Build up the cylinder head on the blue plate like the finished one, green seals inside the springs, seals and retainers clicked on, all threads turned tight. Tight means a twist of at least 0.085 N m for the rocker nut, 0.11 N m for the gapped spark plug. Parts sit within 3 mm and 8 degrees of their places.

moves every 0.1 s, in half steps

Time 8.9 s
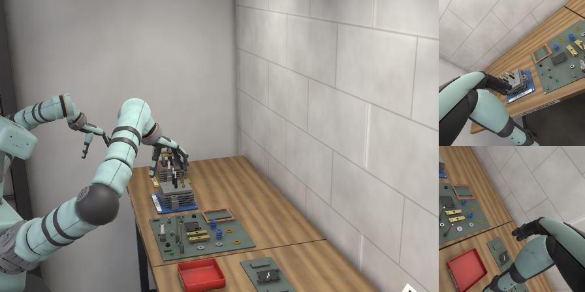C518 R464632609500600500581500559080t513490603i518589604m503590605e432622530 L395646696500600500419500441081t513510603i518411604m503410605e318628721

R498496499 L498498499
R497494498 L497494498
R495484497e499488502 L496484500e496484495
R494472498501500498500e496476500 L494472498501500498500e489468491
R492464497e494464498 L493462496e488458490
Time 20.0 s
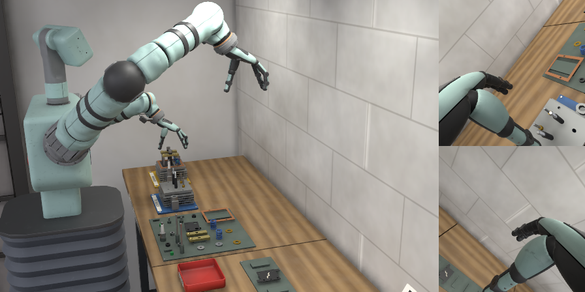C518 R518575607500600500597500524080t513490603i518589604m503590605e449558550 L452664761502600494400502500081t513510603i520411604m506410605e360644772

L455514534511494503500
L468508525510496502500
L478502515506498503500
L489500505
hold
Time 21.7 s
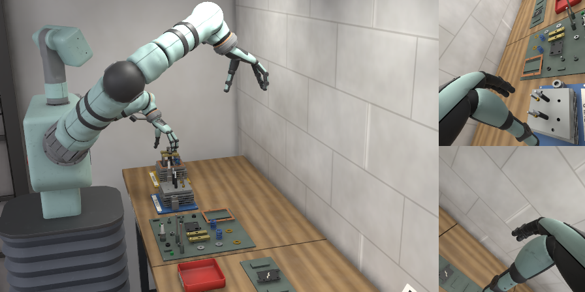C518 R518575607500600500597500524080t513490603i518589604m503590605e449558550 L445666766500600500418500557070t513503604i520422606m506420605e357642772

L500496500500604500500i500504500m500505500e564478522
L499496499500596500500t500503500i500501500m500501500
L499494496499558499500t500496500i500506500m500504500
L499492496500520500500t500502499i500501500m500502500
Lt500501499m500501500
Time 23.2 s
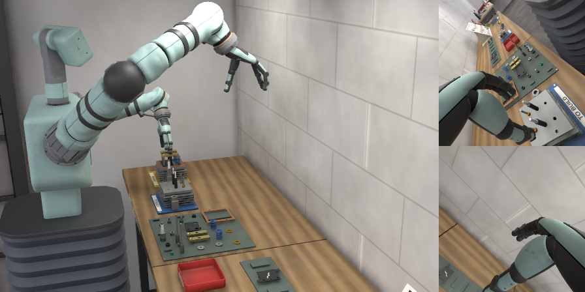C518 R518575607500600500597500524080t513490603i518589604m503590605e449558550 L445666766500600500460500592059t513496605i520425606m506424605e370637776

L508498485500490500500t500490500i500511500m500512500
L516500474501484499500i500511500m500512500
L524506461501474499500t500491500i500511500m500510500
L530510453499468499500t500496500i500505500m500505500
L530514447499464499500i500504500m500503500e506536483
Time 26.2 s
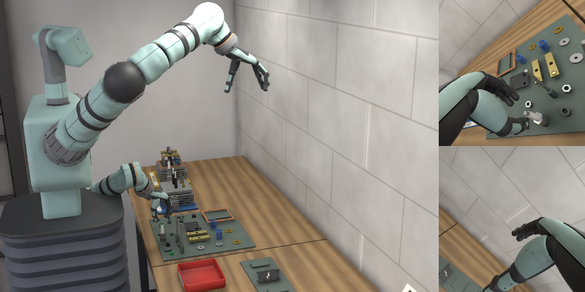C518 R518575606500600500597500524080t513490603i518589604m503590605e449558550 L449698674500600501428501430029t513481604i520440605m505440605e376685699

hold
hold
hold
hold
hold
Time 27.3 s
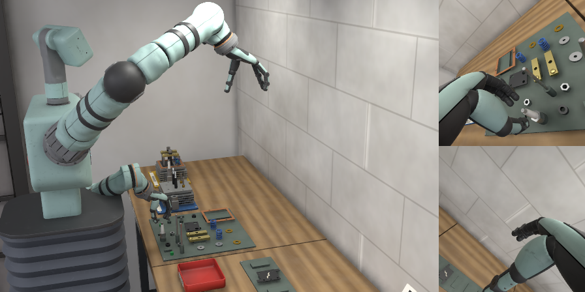C518 R518575607500600500597500524080t513490603i518589604m503590605e449558550 L448699674500600501429500430029t513481604i520440605m505440605e376684699

L499502501499498499500
L500510503499496499500
L500522503
L500532503
L498536504
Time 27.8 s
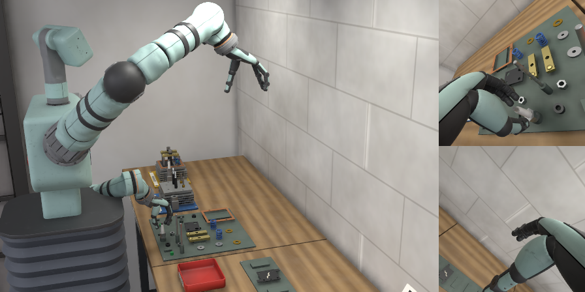C518 R518575607500600500597500524080t513490603i518589604m503590605e449558550 L449705674501600500430501428029t513481604i520440605m505440605e376685701

L497536503
L499534501
L499528501e505500517
L496516501e504500513
Le501500504
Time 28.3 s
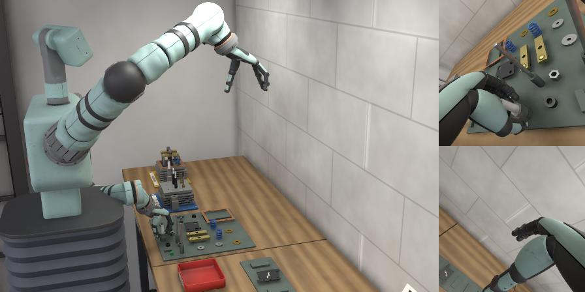C518 R518575607500600500597500524080t513490603i518589604m503590605e449558550 L449713675501600500430501428029t513481604i520440605m505440605e377685706

hold
L499496501t500498500i500502500m500503500
Lt500496500i500504500m500505500
Lt500496500m500505500
Lt500496500i500504500m500505500
Lt500497500i500504500m500505500
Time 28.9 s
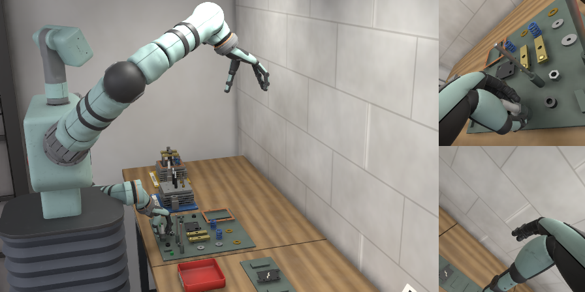C518 R518575607500600500597500524080t513490603i518589604m503590605e449558550 L449713674501600500430500428019t513477604i520444605m505446605e377685706

Lt500497500i500504500m500505500
Lt500497500i500504500m500506500
Lt500501500i500504500m500501499
Li500505500m500500499
Lt500496499i500501500m500503499
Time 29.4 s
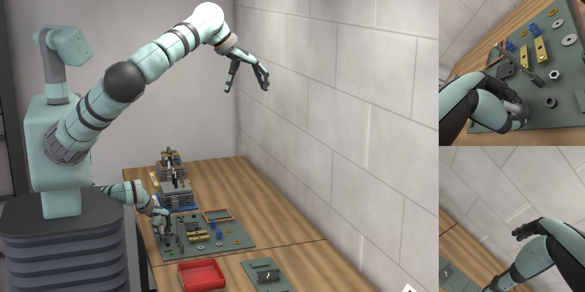C518 R518575607500600500597500524080t513490603i518589604m503590605e449558550 L449712675501600500430500428016t513477604i520449606m505449605e377685706

Lt501490498i499502499m500506499
Lm500505499
Li499503499
Lt500491498i500504499m499505498
Lt500490497i500505498m499506497
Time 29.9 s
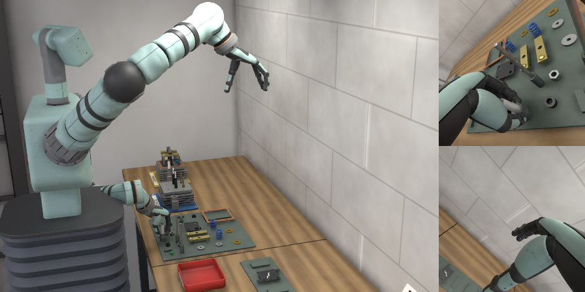C518 R518575607500600500597500524080t513490603i518589604m503590605e449558550 L449713674501600500430500428013t513474604i520448605m505450606e377685706

hold
Lt501490497i499506498
L499496501t501489497m500506498
L499486501
L497472500t502489497
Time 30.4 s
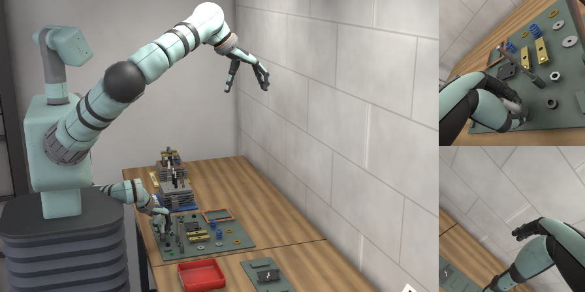C518 R518575607500600500597500524080t513490603i518589604m503590605e449558550 L449711674501600500430500428012t512474604i520449605m505451605e377685705

L496464501
L497462506500498500500t502488496i499506498m500506497
L501466524500496500500i499507498
L501474548500494500500t501487496m500507497e498500513
L502480572500490500500e496502528
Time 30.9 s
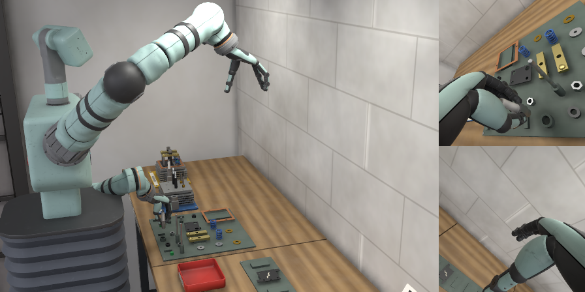C518 R518575606500600500597500524080t513490603i518589604m503590605e449558550 L449703682500600500433500426011t513474604i521449605m506452605e375685703

L505480589500486500500i498507498e495500532
L504482598500484500500e493500534
L504484598501486499500e495498535
L504484598503486500500e496498537
L504484598503484500500e500496538
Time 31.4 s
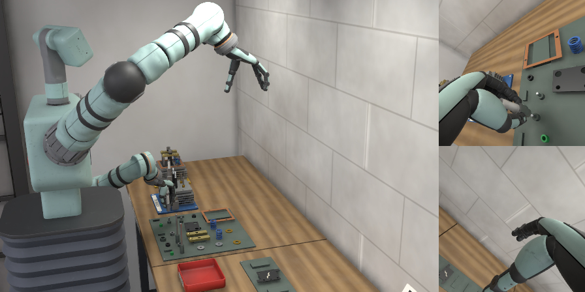C518 R518575607500600500597500524080t513490603i518589604m503590605e449558550 L451699708500600500444500417011t513474604i520449605m506452605e374685713

L506486599501484499500
L506488599501486499500
L504490595500486500500e505492540
L503492588500486500500e506490541
L502496569501490499500
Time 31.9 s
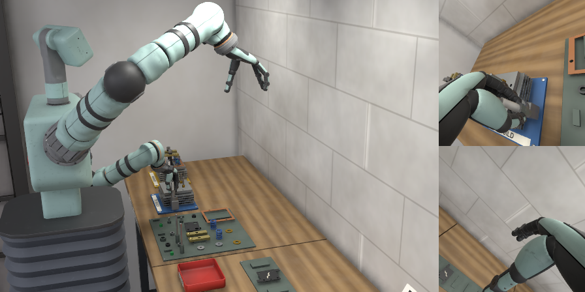C518 R518575607500600500597500524080t513490603i518589604m503590605e449558550 L453697734500600499455499411011t513474604i520449605m506452605e375683724

L500500550501492499500
L499502525
hold
hold
hold
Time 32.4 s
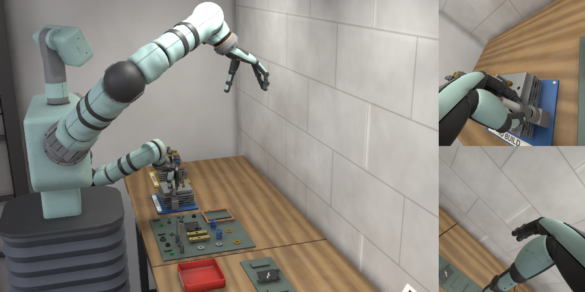C518 R518575607500600500597500524080t513490603i518589604m503590605e449558550 L454697738501600500458500409010t513474604i520449605m506453605e375682727

L499498501
hold
hold
L499502501
L499506501501498501500
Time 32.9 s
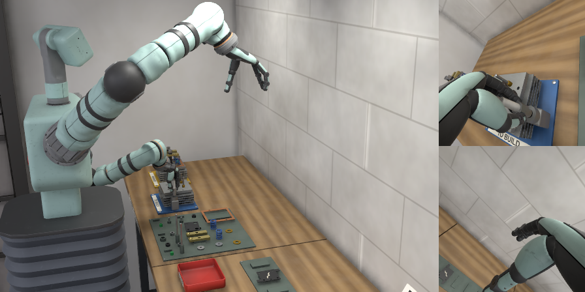C518 R518575607500600500597500524080t513490603i518589604m503590605e449558550 L454698739500600500458500409010t513474604i520449605m506453605e374682728

L499504501
L500502503500500500500
L499508501
L497512500
L497510500t502488497
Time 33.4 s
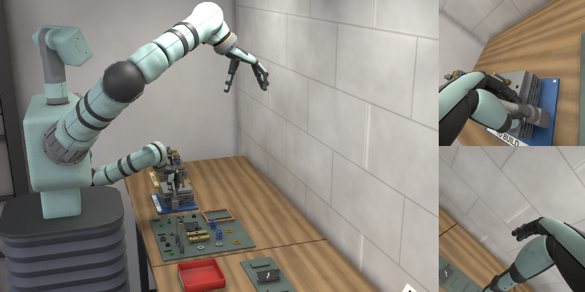C518 R518575607500600500597500524080t513490603i518589604m503590605e449558550 L453700739500600501458501409010t512474604i520449605m506453605e374681728

hold
L501508499
hold
L501506499
L501496499
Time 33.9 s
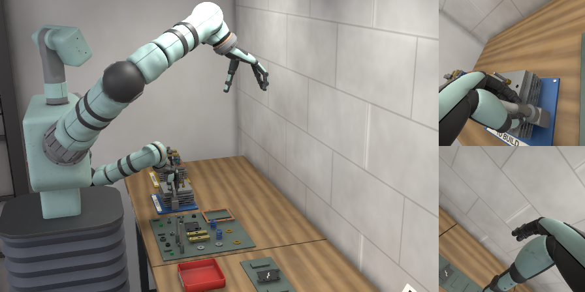C518 R518575607500600500597500524080t513490603i518589604m503590605e449558550 L453700739500600500458500409010t512474604i520449605m506453605e374681728

L501488499
L497494503
L493502507
L491504505
L494506503
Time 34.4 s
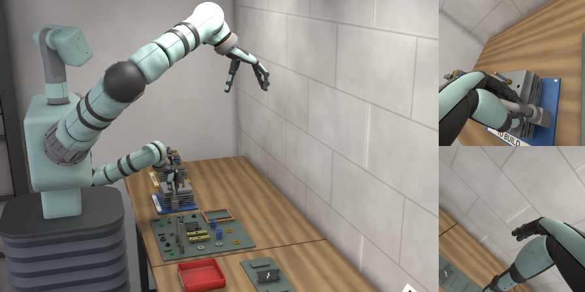C518 R518575607500600500597500524080t513490603i518589604m503590605e449558550 L453700740500600500458500409010t513474604i520449605m506453605e373681728

L497510503e497496514
L499512501
L498508504
L498504504t502486496i499508498
hold
